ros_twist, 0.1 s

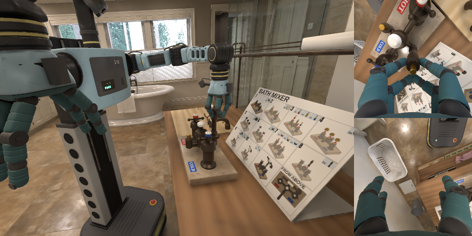R 345 -430 303, 0 0 -100, 0 100 0, 112, tips 19 -66 131, 19 66 131, -19 66 131, -19 -66 131. L 557 23 198, 0 0 -100, 48 88 0, 20, tips 19 18 130, 19 -18 131, -19 -5 126, -19 5 126. Base. Camera 586 -577 416, -30 89 -36, 95 29 -7

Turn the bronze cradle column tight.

right_twist: {linear: {x: 0.000, y: 0.000, z: 0.000}, angular: {x: 0.00, y: 0.00, z: 0.00}}
right_gripper: {position: 0.112}
right_thumb: {thumb_x: 0.000, thumb_y: 0.000, thumb_z: 0.000}
right_index: {index_x: 0.000, index_y: 0.000, index_z: 0.000}
right_middle: {middle_x: 0.000, middle_y: 0.000, middle_z: 0.000}
right_ring: {ring_x: 0.000, ring_y: 0.000, ring_z: 0.000}
left_twist: {linear: {x: -0.034, y: -0.020, z: 0.000}, angular: {x: -0.01, y: 0.01, z: -2.15}}
left_gripper: {position: 0.005}
left_thumb: {thumb_x: 0.000, thumb_y: 0.000, thumb_z: 0.000}
left_index: {index_x: 0.000, index_y: 0.000, index_z: 0.000}
left_middle: {middle_x: 0.000, middle_y: 0.000, middle_z: 0.000}
left_ring: {ring_x: 0.000, ring_y: 0.000, ring_z: 0.000}
cmd_vel: {linear: {x: 0.000, y: 0.000}, angular: {z: 0.00}}
